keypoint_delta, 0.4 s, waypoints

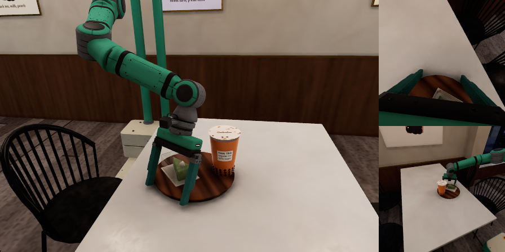R -79 478 583, -27 91 -32, -77 0 64, 122. Camera 1249, -1 43 90, 100 3 0

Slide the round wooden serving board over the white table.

R541501549498500504504500497
